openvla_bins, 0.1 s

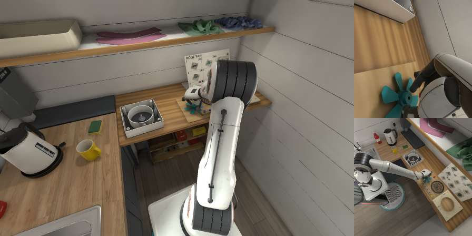R 124 -99 1018, 24 37 90, -79 -46 40, 20, tips 21 37 176, 22 94 178, 8 62 106, -14 57 94, -30 56 85. Camera 725, 0 -69 -73

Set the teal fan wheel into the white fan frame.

128 128 128 128 128 128 36 128 128 128 128 128 128 128 128 128 128 128 128 128 128 128
